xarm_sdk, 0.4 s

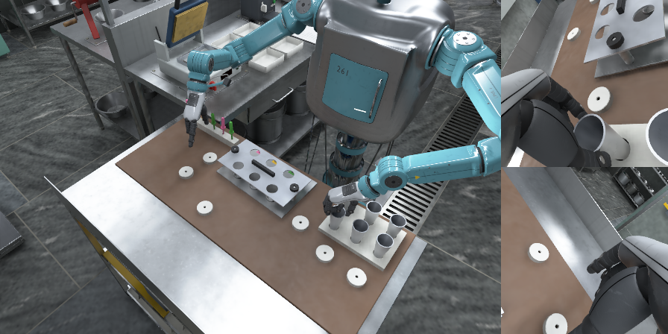R 526 -321 1049, 0 0 -100, 94 33 0, 71, tips 15 -12 123, 15 105 124, 6 43 74. L 444 170 951, 0 0 -100, -60 80 0, 26, tips 15 -17 125, 15 -73 126, 6 -44 74. Base. Camera 1057 378 1798, -51 -45 -73, -65 76 -2
right.set_servo_cartesian([526.2, -321.1, 1049.4, -179.9, 0.1, 109.4])
right.set_gripper_position(630)
right.move_thumb(15.1, -12.1, 122.9)
right.move_index(15.3, 104.7, 124.1)
right.move_middle(5.9, 43.4, 74.0)
left.set_servo_cartesian([444.4, 170.4, 950.5, 180.0, 0.2, -142.8])
left.set_gripper_position(232)
left.move_thumb(15.0, -16.9, 124.6)
left.move_index(15.3, -72.6, 125.7)
left.move_middle(6.1, -43.6, 74.2)
base.move(0.0, 0.0, 0.0)

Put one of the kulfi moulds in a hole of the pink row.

right.set_servo_cartesian([526.1, -321.1, 1049.4, -179.9, 0.1, 109.4])
right.set_gripper_position(633)
right.move_thumb(15.2, -11.4, 123.5)
right.move_index(15.1, 106.1, 123.9)
right.move_middle(5.9, 43.4, 73.9)
left.set_servo_cartesian([446.5, 150.0, 1020.6, 179.8, 0.1, -144.1])
left.set_gripper_position(85)
left.move_thumb(16.0, -30.9, 122.4)
left.move_index(17.1, -58.7, 122.4)
left.move_middle(6.1, -43.7, 69.0)
base.move(0.0, -0.2, 0.0)
